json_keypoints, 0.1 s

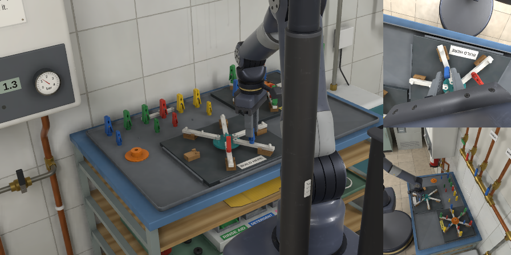R 416 -108 82, -1 0 -100, -50 86 0, 23. Base. Camera -599 648 772, 77 -43 -47, -51 -86 -6
{"arm": {"points": [416.4, -107.4, 202.3, 426.5, -126.6, 82.4, 404.9, -89.5, 82.3]}, "base": [0.0, 0.0, 0.000]}

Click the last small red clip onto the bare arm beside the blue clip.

{"arm": {"points": [431.1, -102.2, 228.1, 442.2, -120.8, 108.1, 418.7, -84.9, 108.1]}, "base": [-0.1, 0.0, 0.000]}
